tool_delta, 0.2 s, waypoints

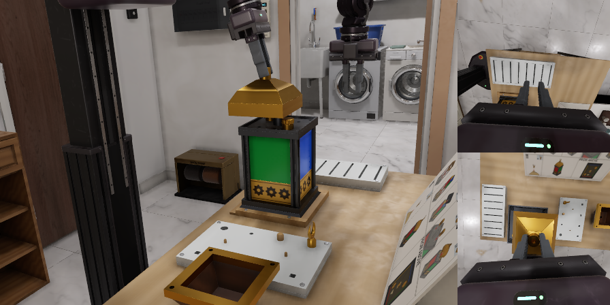R 69 90 856, 24 97 -9, -33 0 -95, 23. L 310 169 1055, 0 100 0, 88 0 -47, 18. Base. Camera 376, -2 29 96, 100 6 0

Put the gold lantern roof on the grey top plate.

R500499501500500500477 L500500500500500500500 B500500500
